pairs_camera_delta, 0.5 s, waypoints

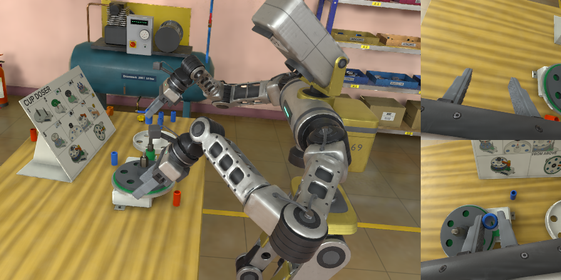R -202 -92 1316, -70 67 25, -11 -44 89, 22. L -160 106 936, -73 58 35, 9 -43 90, 60. Base. Camera 761, 9 -89 -44

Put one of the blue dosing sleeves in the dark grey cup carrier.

R: position x=-37 y=+111 z=-5 rotation rx=+0.3 ry=-2.0 rz=-0.8 grip=-4 | L: position x=+0 y=+0 z=+0 | base forward=+0 left=+0 turn_left=+0.0
